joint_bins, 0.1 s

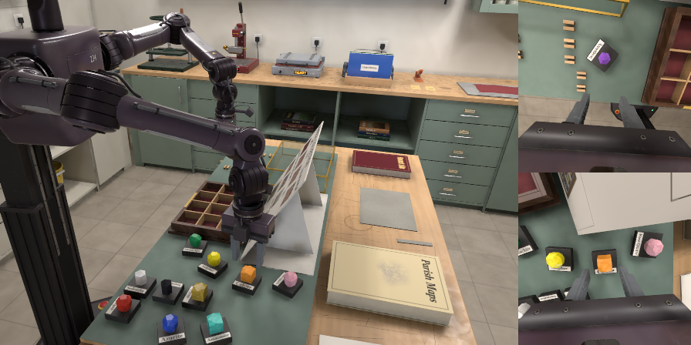R joints 98 31 -123 67 -65 17 56, 593 -266 92, 0 0 -100, 95 -30 0, 50. L joints 111 56 -126 108 -69 5 -50, 450 289 123, 0 0 -100, -15 -99 0, 50. Torso joints 816. Base. Camera 668 -970 673, -7 89 -45, 100 9 2

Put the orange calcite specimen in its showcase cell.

123 126 128 124 131 127 128 116 128 128 128 128 128 128 128 117 128 128 128 128
